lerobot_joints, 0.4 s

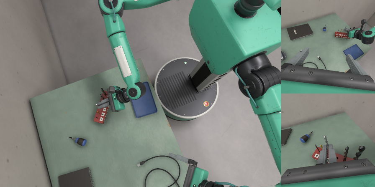R joints 90 6 -109 94 -152 86 -71, 683 56 951, 87 -11 -49, -13 -99 -1, 5. L joints 10 80 17 116 -73 70 -15, 523 415 1164, 56 -53 -64, -67 -74 2, 110. Torso joints 618. Camera 572 283 1820, -10 -23 -97, -93 37 1
{"right_j1.pos": 90.1, "right_j2.pos": 6.1, "right_j3.pos": -108.6, "right_j4.pos": 94.4, "right_j5.pos": -152.3, "right_j6.pos": 85.8, "right_j7.pos": -70.6, "right_grip.pos": 5, "left_j1.pos": 10.1, "left_j2.pos": 80.4, "left_j3.pos": 16.8, "left_j4.pos": 115.6, "left_j5.pos": -72.9, "left_j6.pos": 69.7, "left_j7.pos": -14.8, "left_grip.pos": 100, "t1.pos": 618.5}

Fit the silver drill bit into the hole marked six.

{"right_j1.pos": 89.6, "right_j2.pos": 5.9, "right_j3.pos": -108.9, "right_j4.pos": 94.1, "right_j5.pos": -152.8, "right_j6.pos": 85.6, "right_j7.pos": -70.2, "right_grip.pos": 0, "left_j1.pos": 10.1, "left_j2.pos": 80.5, "left_j3.pos": 16.7, "left_j4.pos": 115.6, "left_j5.pos": -72.9, "left_j6.pos": 69.6, "left_j7.pos": -14.9, "left_grip.pos": 100, "t1.pos": 618.4}
